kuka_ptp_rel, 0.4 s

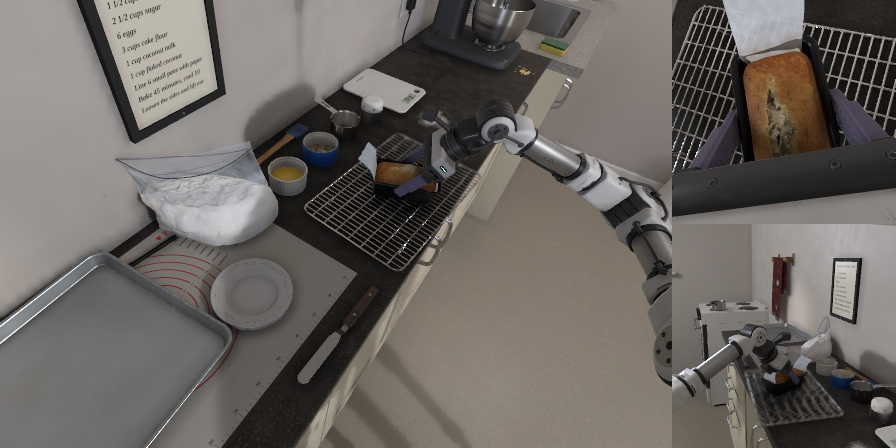R joints 33 80 -69 107 -96 74 4, 748 273 966, 23 59 -77, 93 -37 -1, 89. Torso joints 572. Camera 139 596 1537, 64 -19 -75, -19 -98 8

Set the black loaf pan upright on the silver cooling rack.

GRIP(109.8)
